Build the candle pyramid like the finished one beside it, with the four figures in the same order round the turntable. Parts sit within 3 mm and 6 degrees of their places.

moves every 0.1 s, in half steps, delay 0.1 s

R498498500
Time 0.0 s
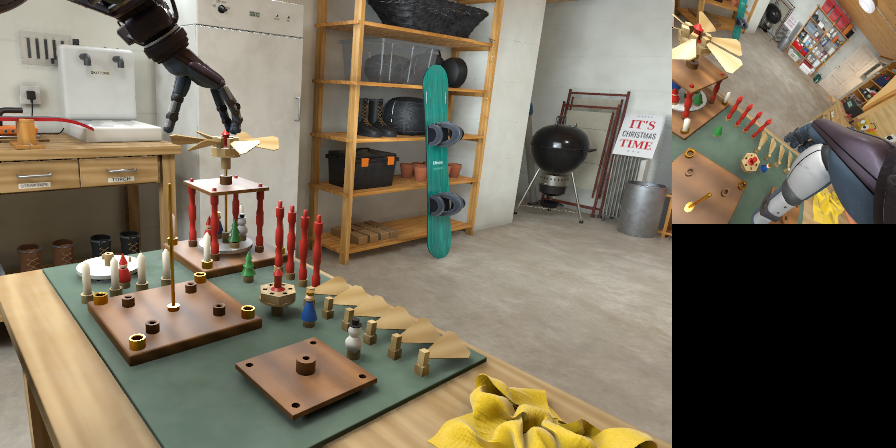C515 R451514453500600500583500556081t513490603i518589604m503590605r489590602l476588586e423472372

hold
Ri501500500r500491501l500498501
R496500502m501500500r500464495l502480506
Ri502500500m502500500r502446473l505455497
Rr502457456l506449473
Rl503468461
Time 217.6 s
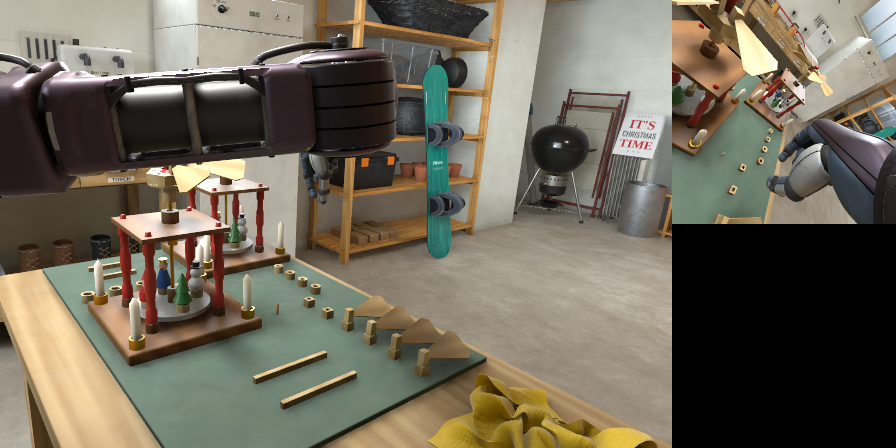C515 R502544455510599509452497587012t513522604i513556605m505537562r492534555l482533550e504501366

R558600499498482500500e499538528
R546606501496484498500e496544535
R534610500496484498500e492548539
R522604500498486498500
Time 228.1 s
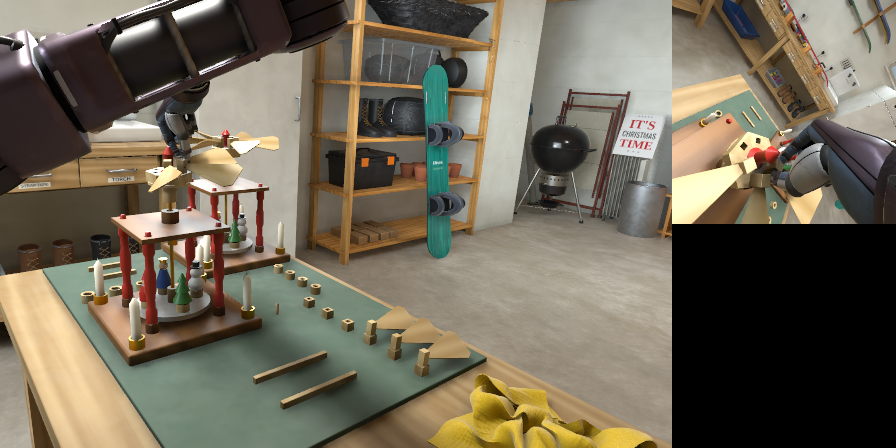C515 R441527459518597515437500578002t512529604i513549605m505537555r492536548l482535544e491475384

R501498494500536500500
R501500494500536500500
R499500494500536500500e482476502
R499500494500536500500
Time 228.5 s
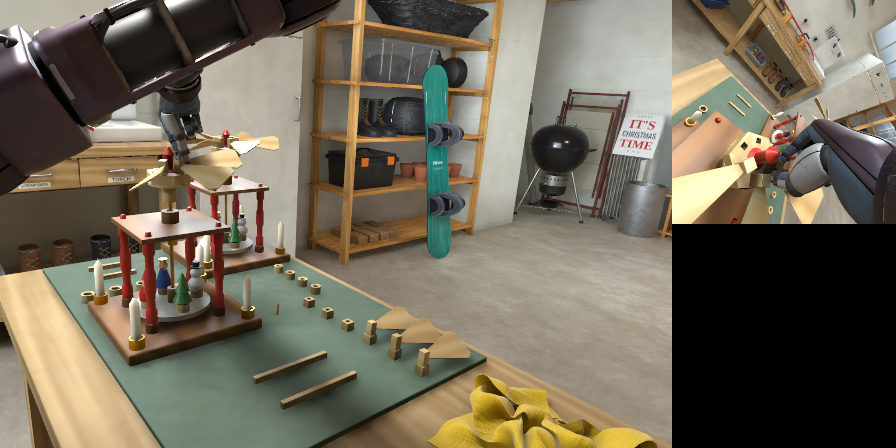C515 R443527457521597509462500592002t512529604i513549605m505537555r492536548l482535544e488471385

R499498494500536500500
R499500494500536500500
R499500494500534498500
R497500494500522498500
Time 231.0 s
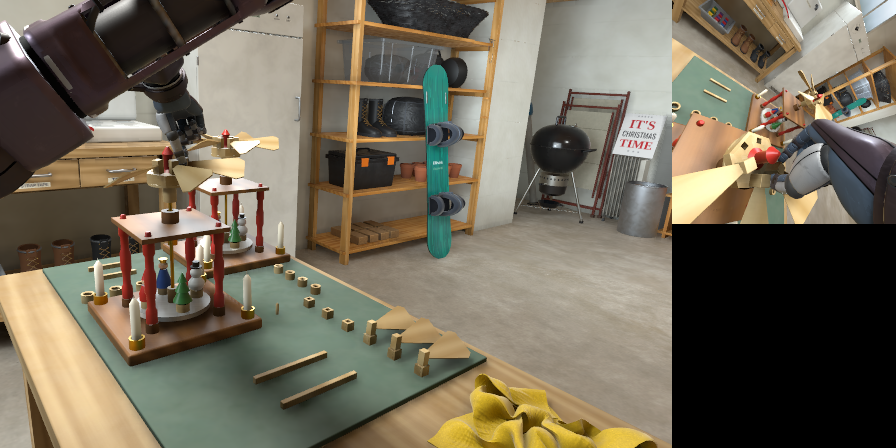C515 R443527456523597504486500599009t513524605i513554606m505537561r492534555l482533549e484466387

R498494500t500498500i500502500m500500501
R498476498
R502454498m500500501
R521444488500496502500
R546452477498492502500e533506440
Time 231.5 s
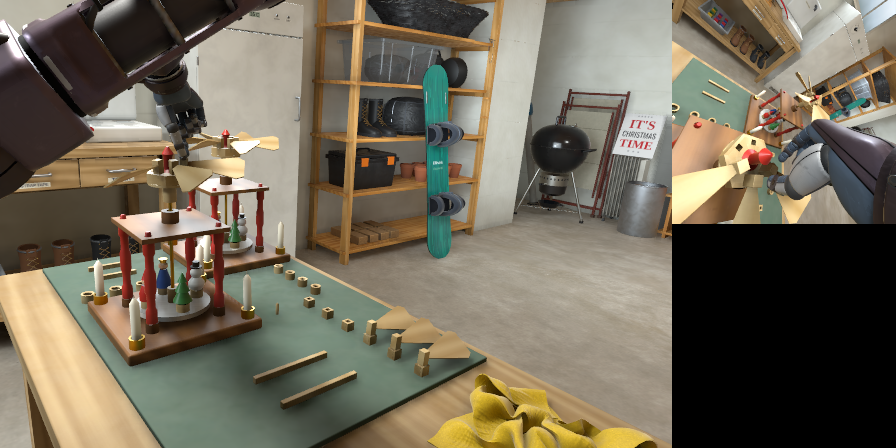C515 R444520455523597504485500599012t512522605i513556606m505537562r492534555l482533550e485465383

R571488466498488502500e550530428
R582526461498486502500e560556427
R584554460498484504500e560574429
R584562462498484504500
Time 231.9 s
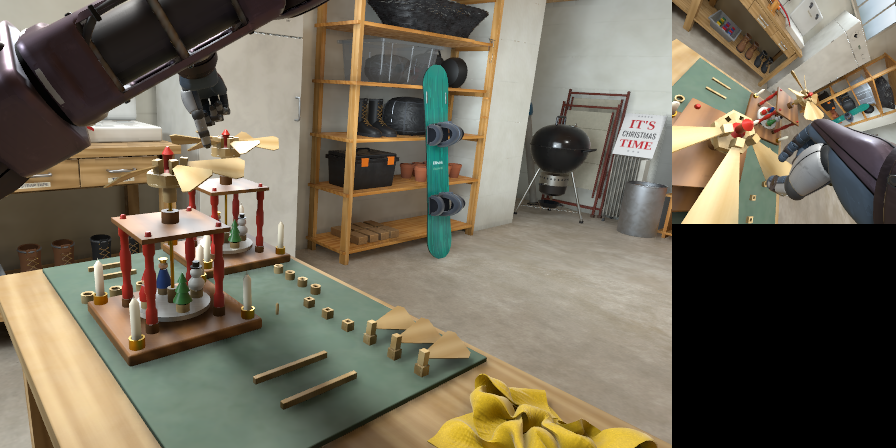C515 R458521449521598505477500597012t512522605i513556606m505537563r492534555l482533550e496475368

R583566467498484502500e547590432
R583566471498484502500
R584568476498482502500
R585568482498482502500
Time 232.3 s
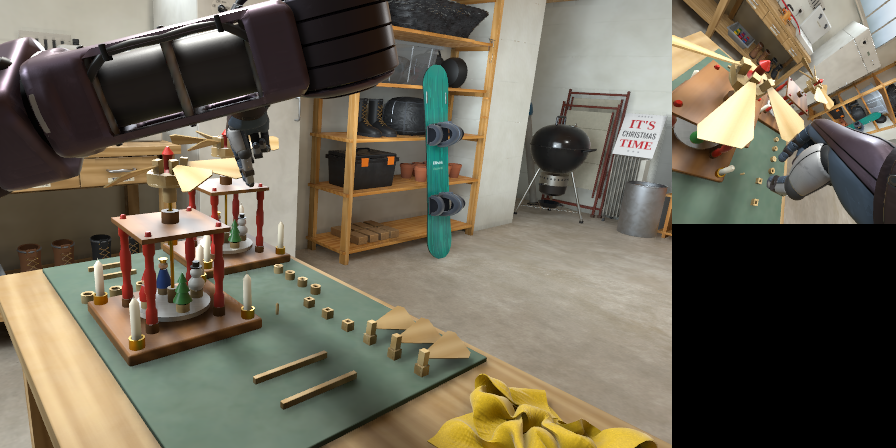C515 R478536441517598506464500593012t512522605i513556606m505537563r492534555l482533550e503491356

R585566488498482502500
R588566494498482502500
R589566502498482502500
R589566506498482502500
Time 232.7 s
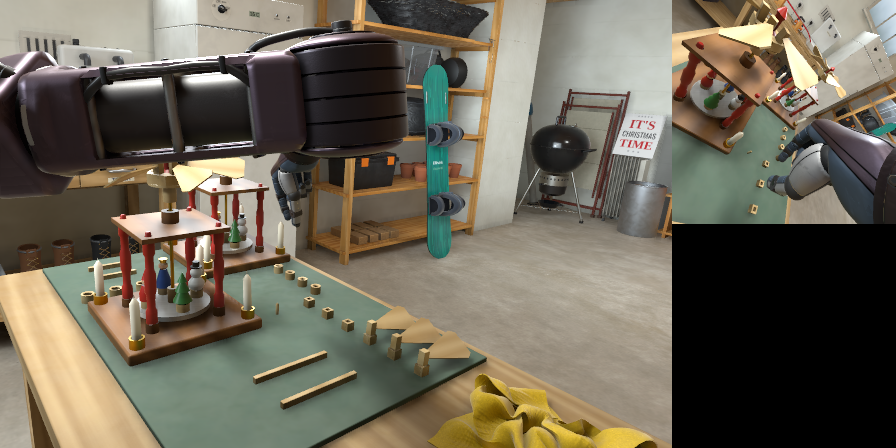C515 R493548440514599507455500589012t512522605i513556606m505537563r492534555l482533550e505499352

R588568512498482502500
R584570513498484502500
R580572513498484502500
R574574512500486500500
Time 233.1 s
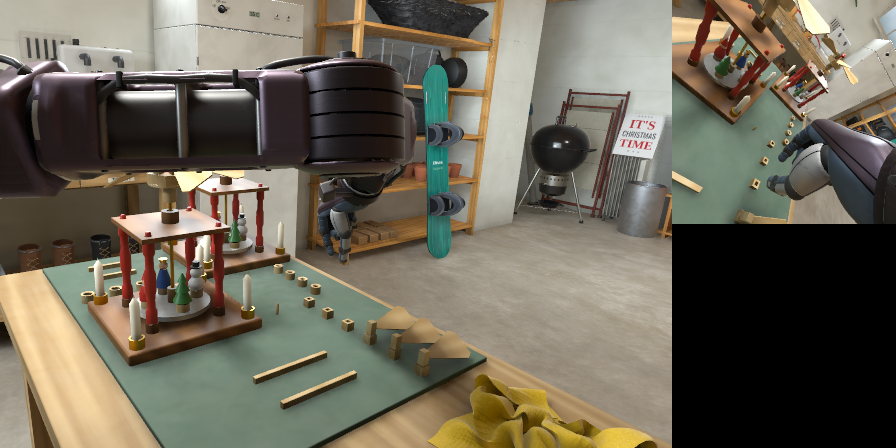C515 R511563442510599506445500583012t512522605i513556606m505537563r492534555l482533550e505504360

R559574509500488500500
R543572507500490500500
R525558505500492500500
R512544503500494498500
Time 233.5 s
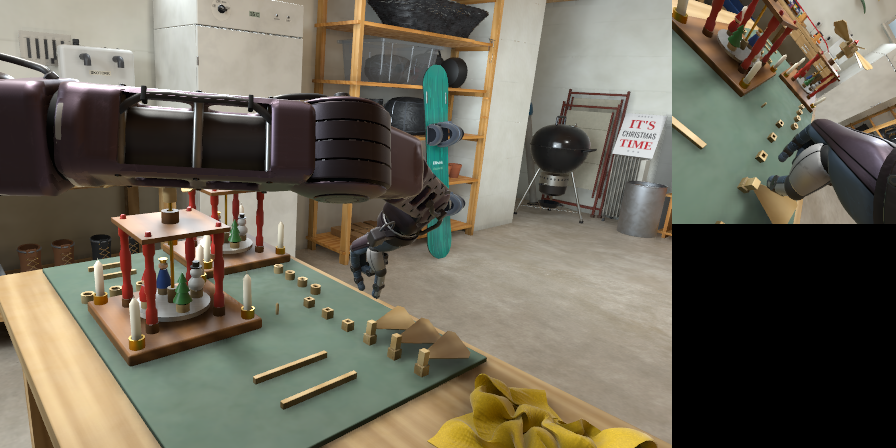C515 R522578444508599507438499578012t512522605i513556606m505537563r492534555l482533550e503513371

R504524500
hold
hold
hold
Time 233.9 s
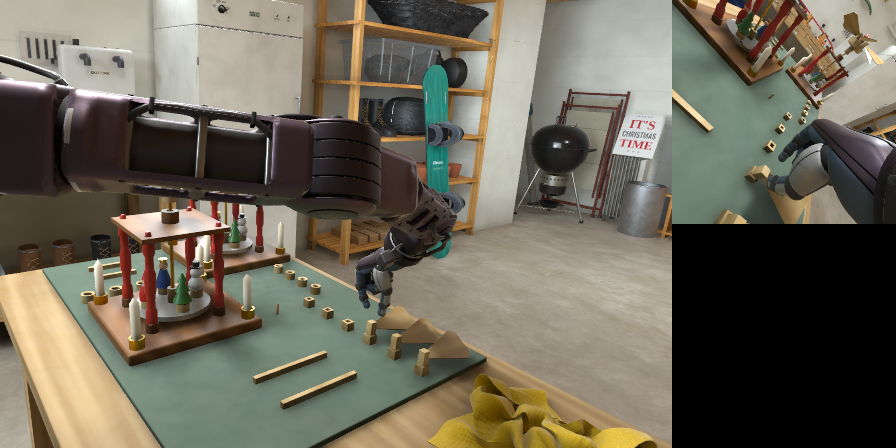C515 R524582444508599507436500577012t512522605i513556606m505537563r492534555l482533550e503515373

hold
hold
R498496498
hold
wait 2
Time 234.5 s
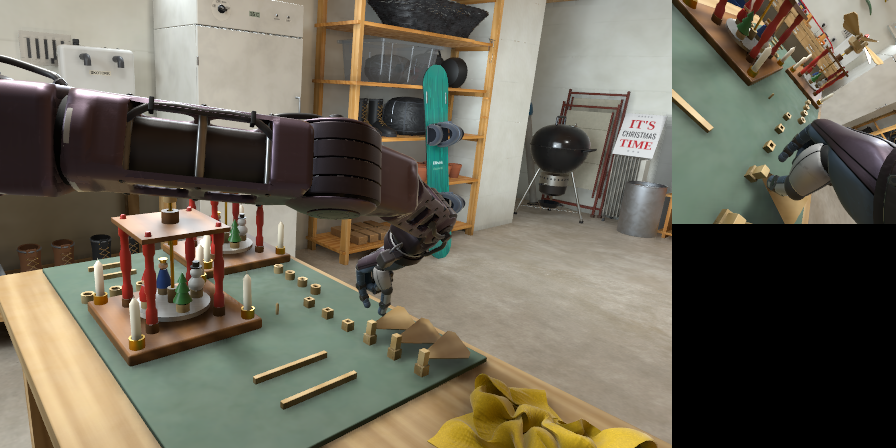C515 R524582444508599507436500577012t512522605i513556606m505537563r492534555l482533550e503515373

R498516500
R498532500
R498538500
R498530500
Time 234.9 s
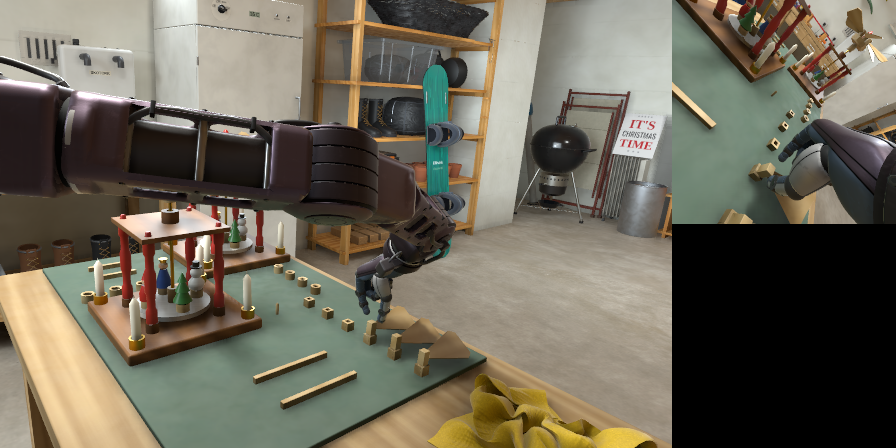C515 R524588444508599507436500577012t512522605i513556606m505537563r492534555l482533550e502518375

R498518500500500500500
hold
hold
hold
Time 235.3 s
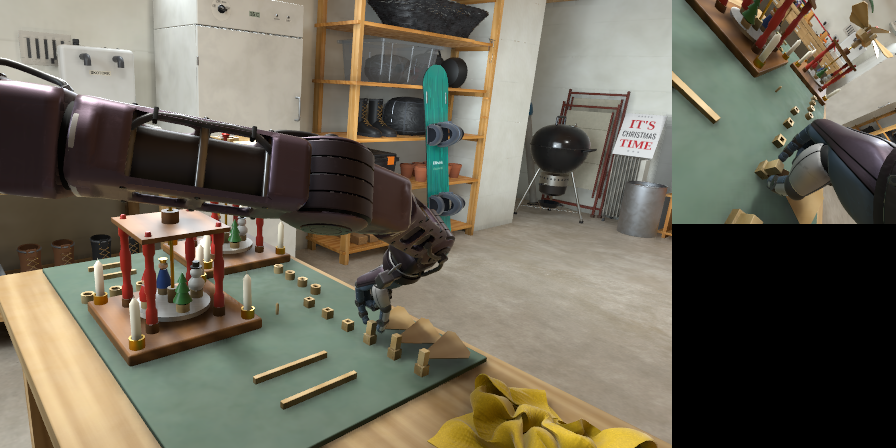C515 R524590444508599507436500577012t512522605i513556606m505537563r492534555l482533550e502520376

Rt500507500i500494500
R496496500
Rt500507500i500493500
Rt500506500i501493500
R498498498t500502499
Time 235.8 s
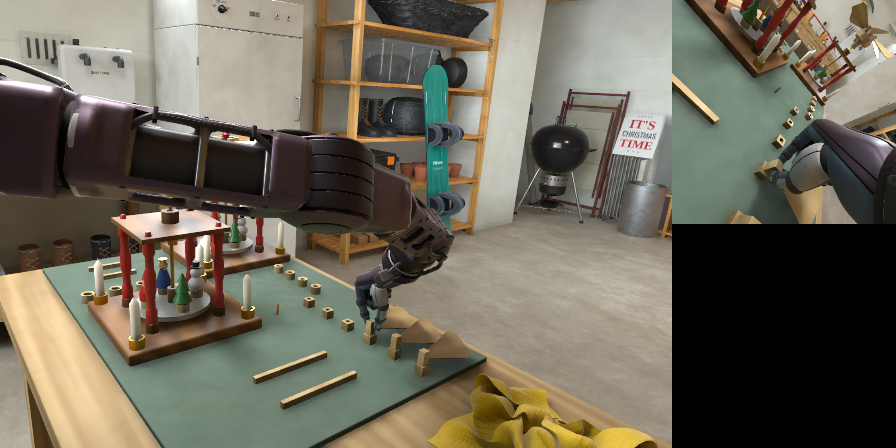C515 R524589444508599507436500577002t512529605i513550607m505537563r492534555l482533550e502520376

Rt501506498i501493498m500500499
Rt501509496i501491496m500500497r500500497l500500498
Rt501510497i501493497
Rt501511497i502491497m500500497l501500498
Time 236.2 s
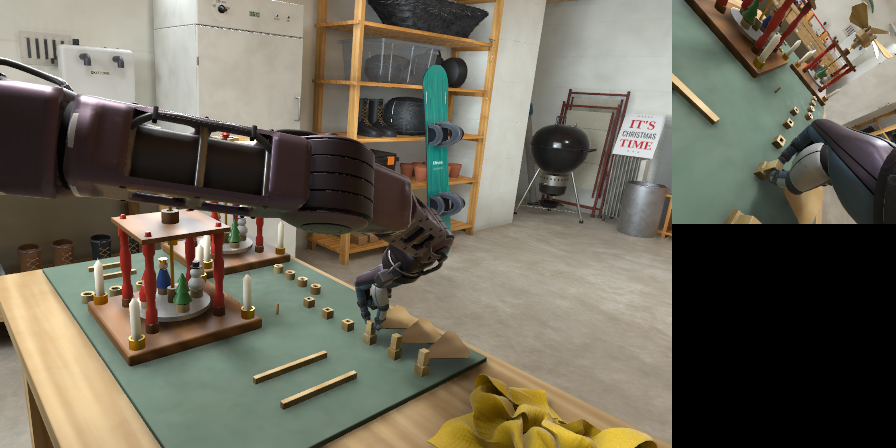C515 R524589444508599507436500577002t513529605i513549606m505537560r492534553l482533548e502520375

Ri502490497m500500497r500500498l501500498
Rr500500498
hold
Rm500500497r499500498l500500498
hold
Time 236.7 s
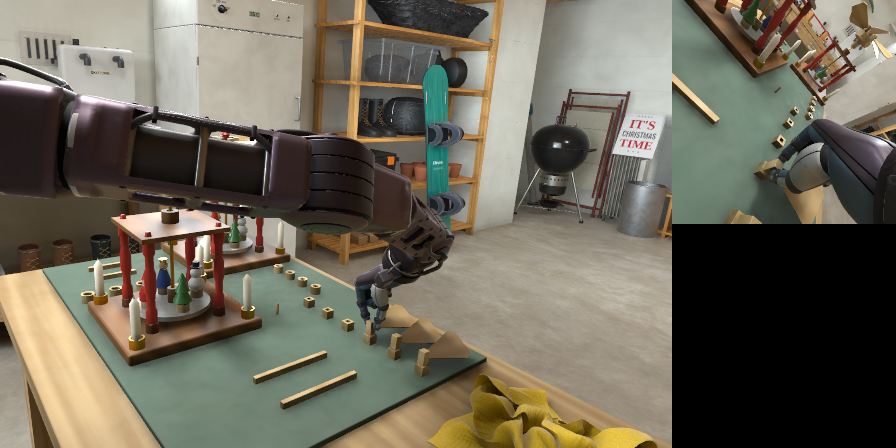C515 R524589444508599507436500577001t513530605i514549606m506537557r492534550l483533546e502520375

hold
R498474498
R496448498
R484422498500496500500r500501499l500501499
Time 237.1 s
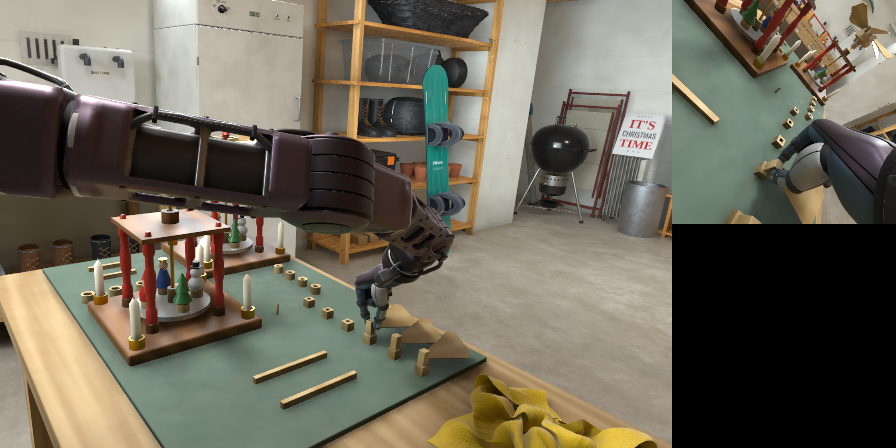C515 R524586444508599507436500577001t513530605i514549606m506537555r491534549l482533545e503517374

R469408495502492500500
R451402493502490500500
R435406491502488500500
R422414491504486498500
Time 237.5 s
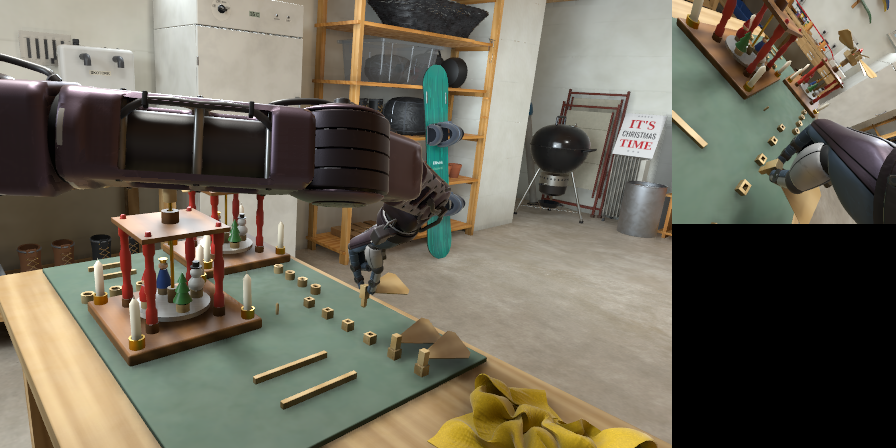C515 R515566443508599508432499573001t513530605i514549606m506537555r491535549l482534544e505508365

R417418491504486500500
R413422492502486500500
R411422492502486500500
R411426496504486500500
